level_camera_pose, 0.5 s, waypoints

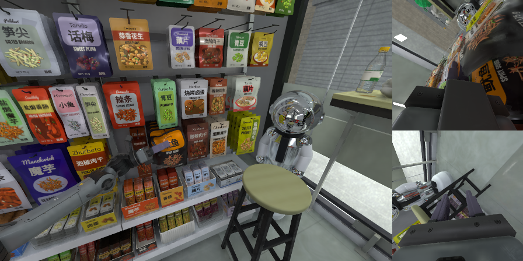R 404 549 106, 33 77 55, -39 64 -66, 40. L -131 337 560, 88 -25 40, -27 42 87, 6. Base. Head 20 26. Camera 1198, 0 43 90, 100 0 0
R601637277533577555461564434040 L467584390588475540473542587006 B500500500 E500500

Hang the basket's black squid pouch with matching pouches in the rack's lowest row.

R601637276 L466585392588474540473542587006
